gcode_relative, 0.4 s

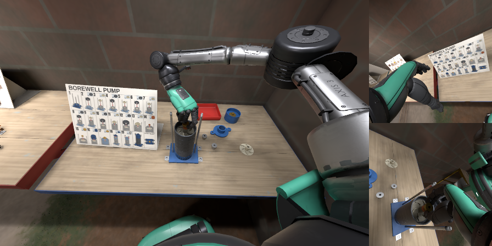R 432 -159 970, -7 6 -100, -88 -47 4, 21, tips 15 29 125, 25 63 125, 7 66 126, -11 43 56, -22 42 50. L 426 247 1210, 0 0 -100, -100 0 0, 96, tips 15 12 123, 21 -106 124, 4 -106 125, -13 -107 122, -28 -104 102. Base. Head -20 40. Camera 130 -29 1307, 64 -26 -72, -34 -94 4

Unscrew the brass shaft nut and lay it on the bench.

T1 G91 G1 X-1.0 Y0.5 Z0.3 A-0.3 B0.2 C-44.1 S27.8
T1 M100 (thumb) 0.1 -4.7 0.3
T1 M100 (index) 0.5 3.8 0.3
T1 M100 (middle) 0.1 2.8 0.1
